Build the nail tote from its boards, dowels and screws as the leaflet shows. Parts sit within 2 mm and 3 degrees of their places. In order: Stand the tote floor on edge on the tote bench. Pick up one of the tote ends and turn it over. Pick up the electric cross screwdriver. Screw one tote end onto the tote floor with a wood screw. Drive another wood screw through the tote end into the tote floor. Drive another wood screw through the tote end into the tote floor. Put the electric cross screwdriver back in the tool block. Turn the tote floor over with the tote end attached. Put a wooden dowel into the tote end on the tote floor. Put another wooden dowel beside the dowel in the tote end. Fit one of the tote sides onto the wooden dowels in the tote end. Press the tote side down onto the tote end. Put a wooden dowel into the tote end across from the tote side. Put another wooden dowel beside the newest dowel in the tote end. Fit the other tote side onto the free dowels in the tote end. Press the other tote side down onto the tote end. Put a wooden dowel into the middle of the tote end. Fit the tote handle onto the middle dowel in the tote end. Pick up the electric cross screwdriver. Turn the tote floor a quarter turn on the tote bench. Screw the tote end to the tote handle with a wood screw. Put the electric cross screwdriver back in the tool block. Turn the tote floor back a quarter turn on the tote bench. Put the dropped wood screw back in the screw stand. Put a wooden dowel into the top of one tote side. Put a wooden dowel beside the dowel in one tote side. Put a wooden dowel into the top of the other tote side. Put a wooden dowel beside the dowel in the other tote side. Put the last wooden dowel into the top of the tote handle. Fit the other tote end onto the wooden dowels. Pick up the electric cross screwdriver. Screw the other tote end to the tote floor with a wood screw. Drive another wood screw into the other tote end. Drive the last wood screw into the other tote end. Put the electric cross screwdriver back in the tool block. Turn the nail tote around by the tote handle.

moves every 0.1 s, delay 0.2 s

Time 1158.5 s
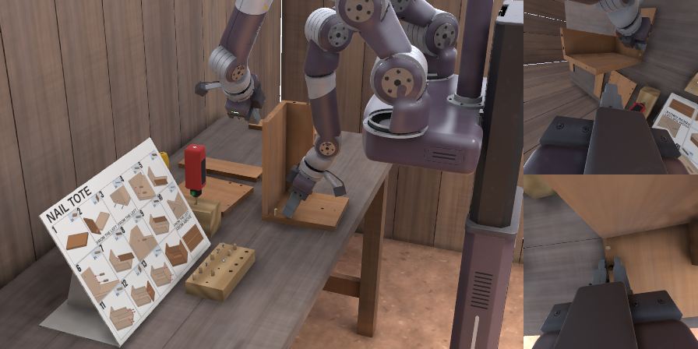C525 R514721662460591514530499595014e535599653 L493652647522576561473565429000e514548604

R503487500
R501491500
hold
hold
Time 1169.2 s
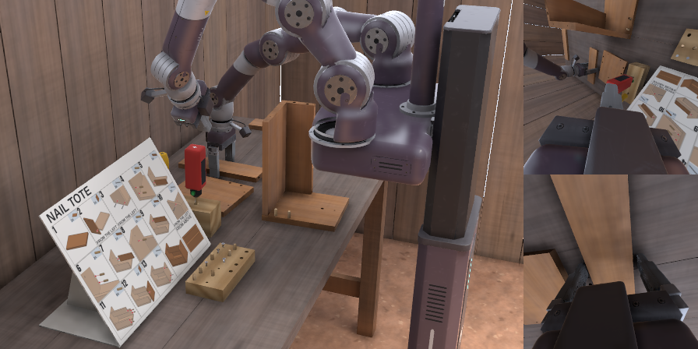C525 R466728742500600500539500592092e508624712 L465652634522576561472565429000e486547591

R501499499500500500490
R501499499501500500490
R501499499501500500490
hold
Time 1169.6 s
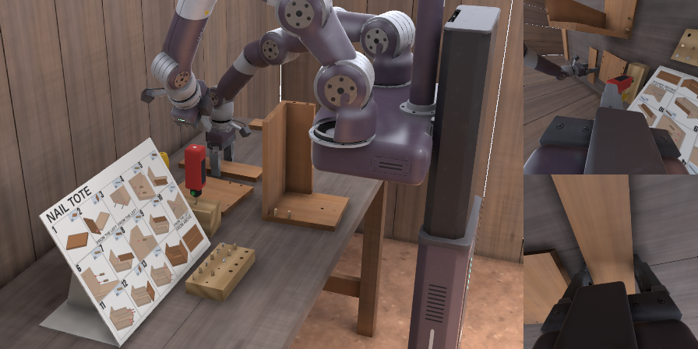C525 R466728742500600500539500592075e508624712 L465652634522576561472565429000e486547591

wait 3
R500492500
R501483500
R506473500
R514469499
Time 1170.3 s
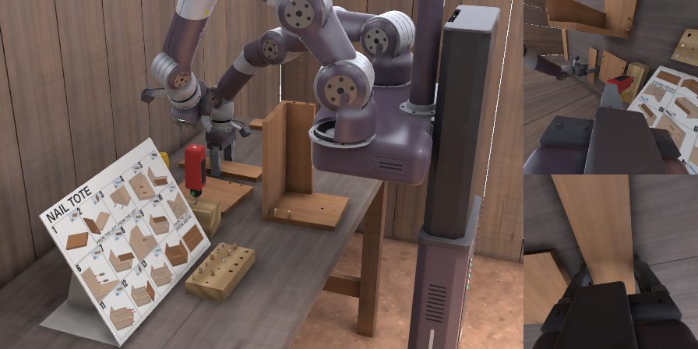C525 R466726742500600500539500592075e508620712 L465652634522576561472565429000e486547591

R523474499
R529483500
R527491500
R519496500
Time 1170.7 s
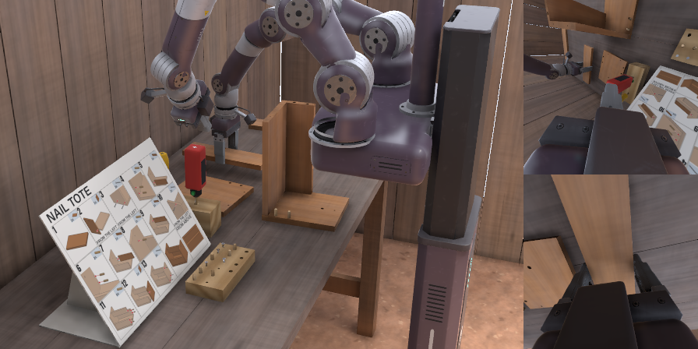C525 R473716742500600501539499592075e510604714 L465652634522576561472565429000e486547591

R510498500
hold
hold
hold
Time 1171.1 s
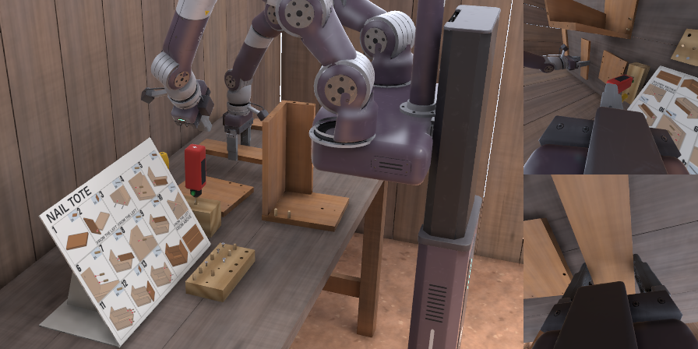C525 R479715742500600500539500592075e512602716 L465652634522576561472565429000e486547591

B496500500
B484502500
B468504500
R504496497 B456505499
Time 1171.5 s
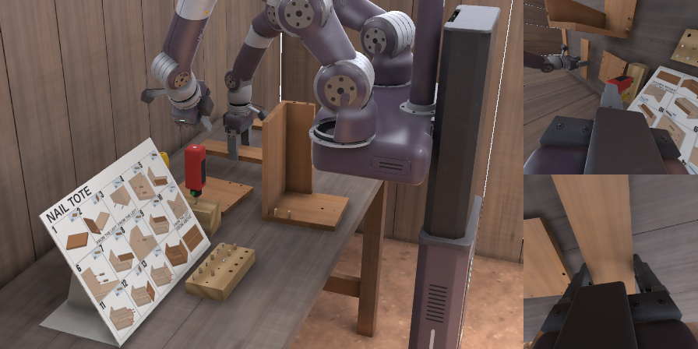C525 R480716742501600500539500592075e514601715 L466653634523576560473564429000e488547590

B454505499
B461504499
B477502500
hold
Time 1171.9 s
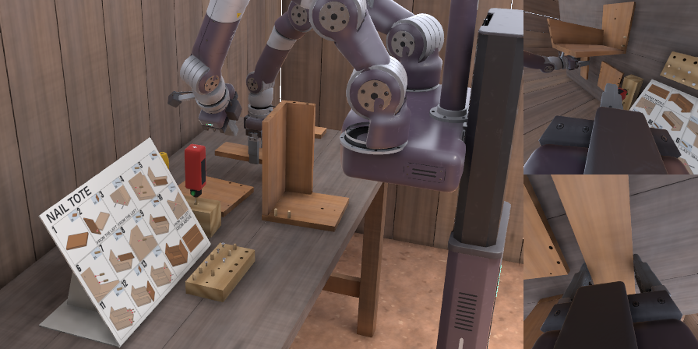C525 R499714733499600501540500592075e530601707 L485651624522576561472565429000e504547581

hold
hold
hold
hold
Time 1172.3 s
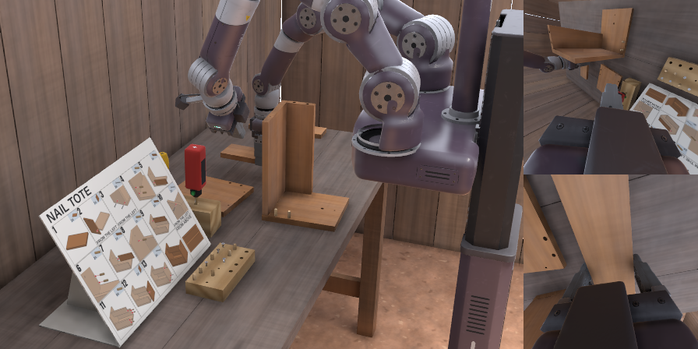C525 R498716733501600500540500592075e532602706 L483653625523576560473564429000e505548581

hold
hold
hold
hold
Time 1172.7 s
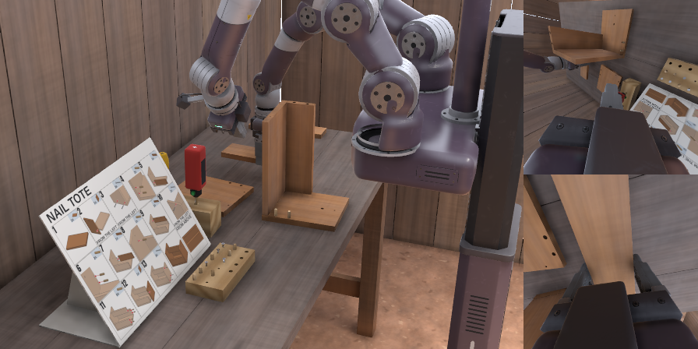C525 R499715732500600500540500592075e532602706 L485652624522576561472565429000e505547581

hold
R506496498499502500500 L505499500501503502500
R511495497497504500500 L509499503501507503510
R515495497496507500500 L515499507502513506507
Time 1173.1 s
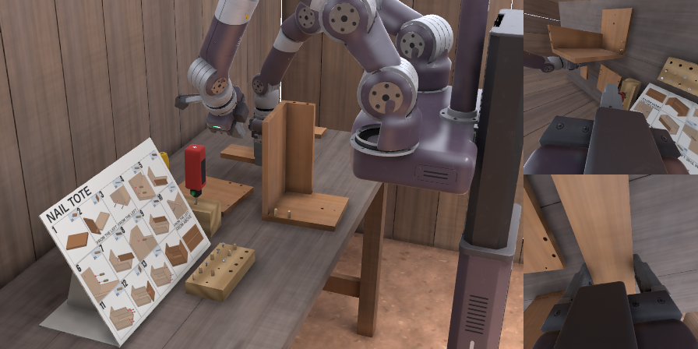C525 R499715732500600500541500591075e532601706 L485652625523576560471565430000e505547581

R518495496495508500500 L520499510503519509500
R522493495493511500500 L523500512504523510505
R526492494492513500500 L525500512505524510508
R527491493491514500500 L525499512506525511500
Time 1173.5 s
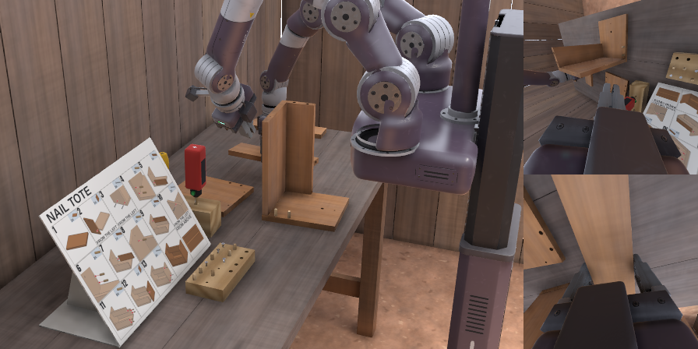C525 R507713731500600492551507586075e536598709 L492652629529577557447562442008e507547585

R528491491490515500500 L524499511506525511504
R527492490490515500500 L523499510506525510500
R526492490490515499500 L522500510507524510504
R525492490490515499500 L521500510507525510500
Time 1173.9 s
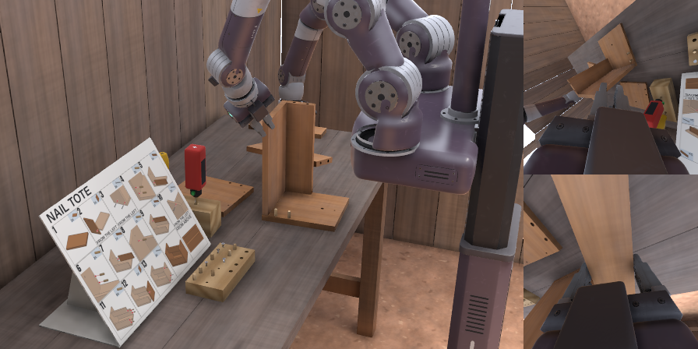C525 R518710728497598479568517571075e543593714 L502652634536578551422555471016e511546590

R523491490490516500500 L521500510508525510504
R522492489490516500500 L520499510508525510500
R521492487490515500500 L520499510508525510504
R519492487490515500500 L519500510508524509500
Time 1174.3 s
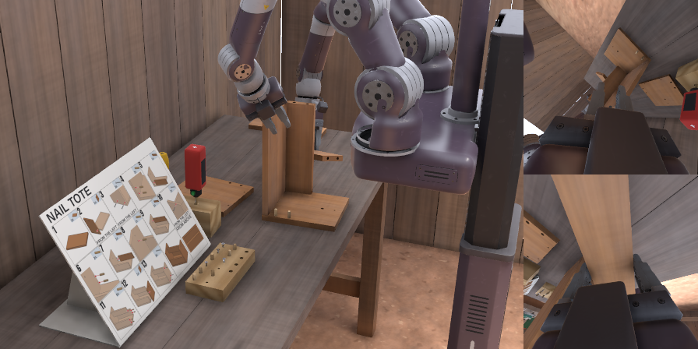C525 R528707724491594466583526550075e550591718 L510653639542579545410544507024e514546595

R519492487490515499500 L518500510509524509503
R518492487490516499500 L517500510510525509500
R517491487490516500500 L517499510510525509504
R516492486490515500500 L516500510510525509500
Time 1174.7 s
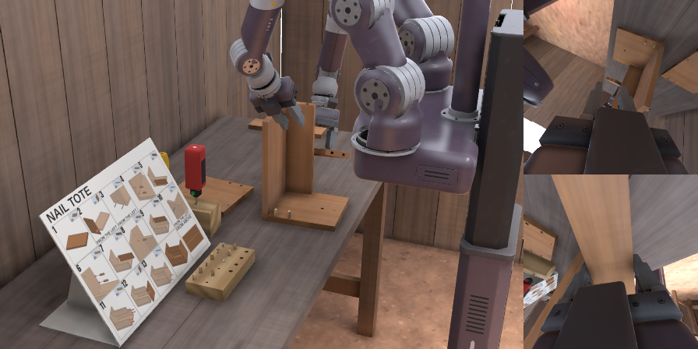C525 R535704720483588456592530526075e558589721 L517653644546580538415528544031e517546600

R515492486490515500500 L516500510510525509504
R514492486490515500500 L515500510511524509500
R514492486490516500500 L514500511511524509504
R514492485490516500500 L514500512511524508500
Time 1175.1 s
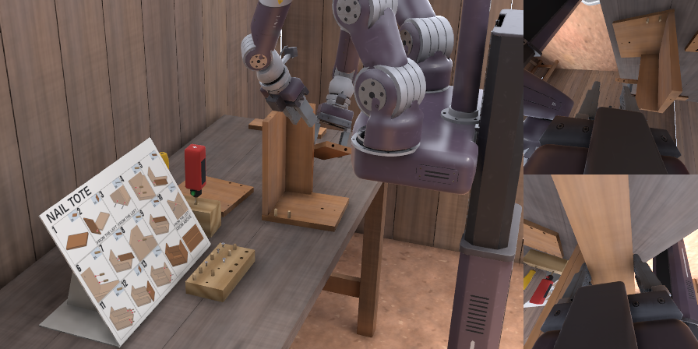C525 R541702715473582449595532500075e566588723 L524653649549581533434509575039e521547604

R513491485490515500500 L514500512511525508504
R512491485490515500500 L514500512512525508500
R512492485490515500500 L513500513512524508500
R512492485490515500500 L513500513512523508500
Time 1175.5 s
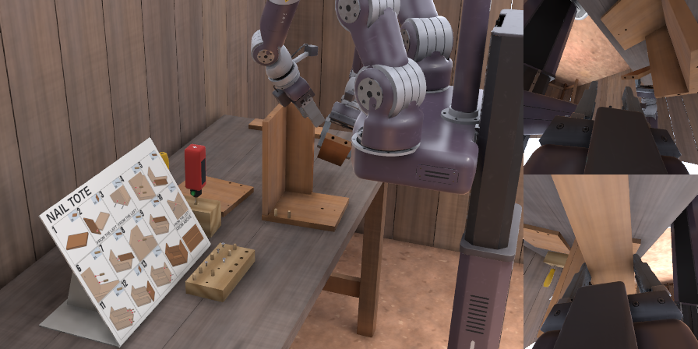C525 R547699709461574445592529474075e574588725 L529654655550582528466489593047e524548609

R512491484490516500500 L512500514512524508503
R511491484490516500500 L512500514512524508500
R510491484490515500500 L511500515512524508500
R510491484490515500500 L511500516513524508500
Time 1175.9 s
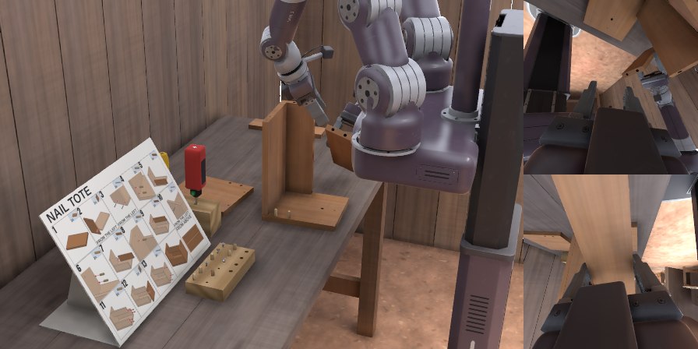C525 R551695703448566446583523449075e583588726 L534654661549584524502471596050e528549613

R510491484490515500500 L511499516513523507500
R510491484490515500500 L511499516513523507500
R510491484490515500500 L511500517513523507500
R509491484491515500500 L511500518513523507500
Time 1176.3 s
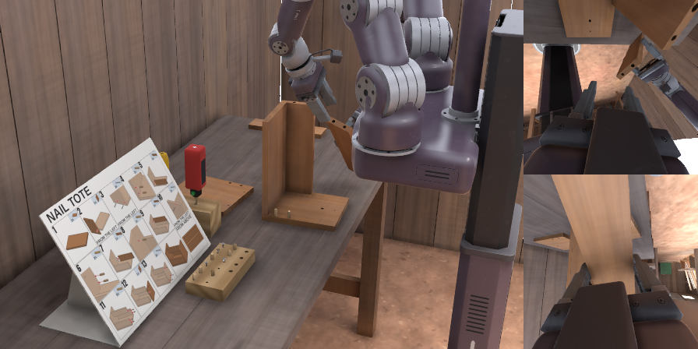C525 R556692697437559450569514429075e593589725 L538655669548585523538457582050e531551617

R508491486492514500500 L511499518513523507500
R507493487493512500500 L510499517513522507500
R506494490493509500500 L508499516512519507500
R505495492495507500500 L506499512509514505500
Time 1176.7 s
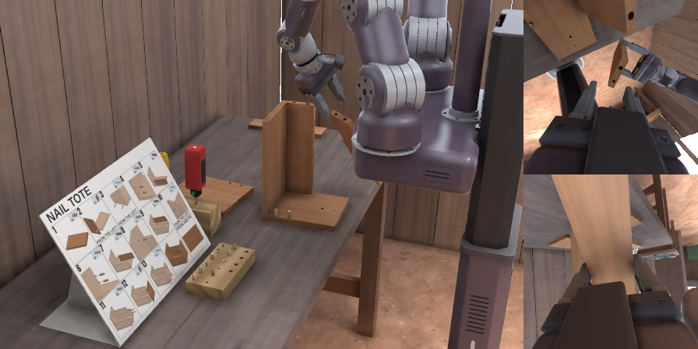C525 R559689692427554457553504415075e603589723 L543655677547586522566450555050e534554621

R504496493497505500500 L504499508506509503500
R502497496498503500500 L502499503
L500499500501501500500
hold
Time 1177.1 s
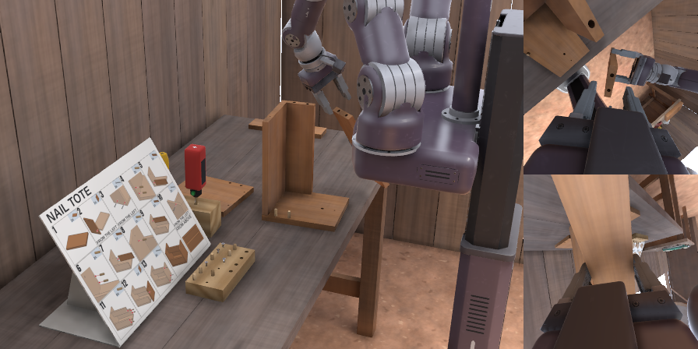C525 R561688689424551460546499411075e608590721 L544655681545586523576449540050e535555622

hold
R500499499
hold
R500499498 L500499498
L500498497
hold
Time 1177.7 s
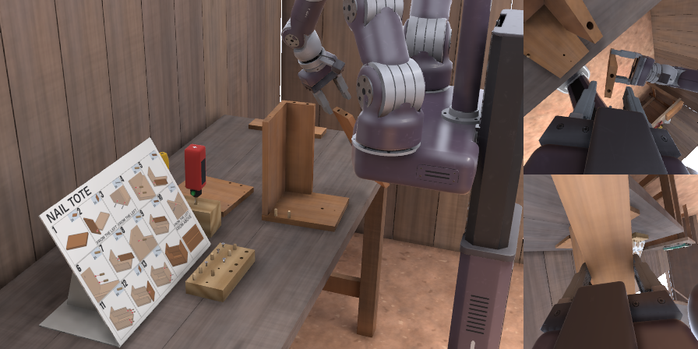C525 R561688689424551460546499411075e608590722 L544655681546586523576449540050e535555622

hold
hold
L503504500
L505510501
L509518503
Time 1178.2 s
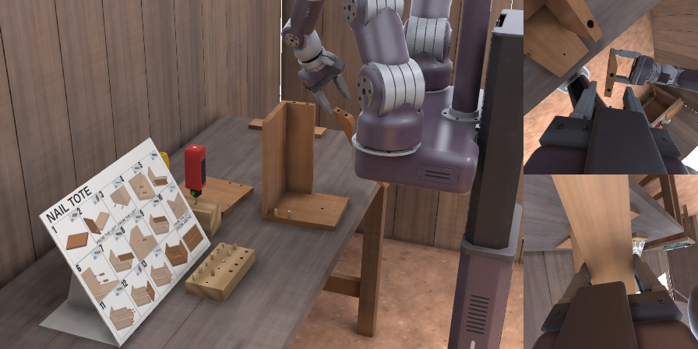C525 R560688689424551460546499411075e608590722 L544655681546586523576449540050e535555622

L512523505500500501500
L515526506
L514527506501499500500
L515527506501499500500
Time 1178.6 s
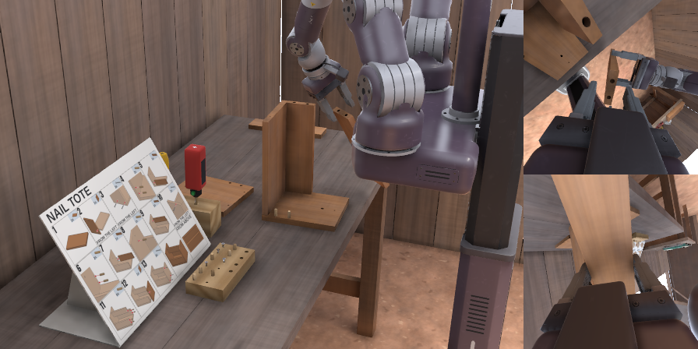C525 R560688689424551460546499411075e608590722 L548663683545586523576449540050e537561627

L514526506
L512522505
L510518504
L507511502
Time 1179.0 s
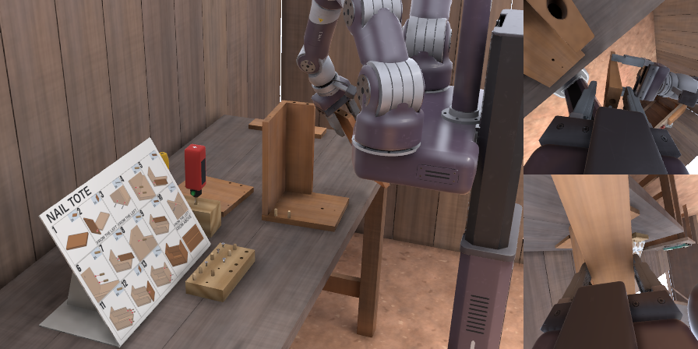C525 R560688689424551460546499411075e608590721 L554674686545586523576449540050e539569633

L504506501
hold
hold
hold
